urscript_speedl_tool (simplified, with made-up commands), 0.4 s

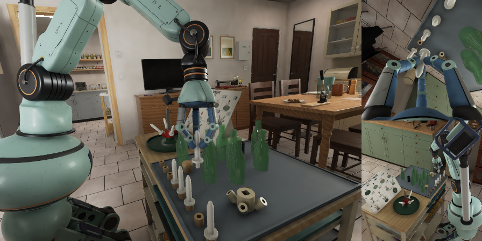R 31 156 401, -4 96 -27, 88 17 45, 8, tips 0 -12 146, 11 6 146, -10 6 146. Base. Camera 344, -1 23 97, 100 6 0

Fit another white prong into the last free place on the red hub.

speedl(in_tool([0.138, 0.094, -0.156, -0.04, 0.09, -0.68]), a=5)
rq_move(255)
set_thumb([0.000, 0.000, 0.000])
set_index([0.000, 0.000, 0.000])
set_middle([0.000, 0.000, 0.000])
set_base([0.000, 0.000, 0.000])
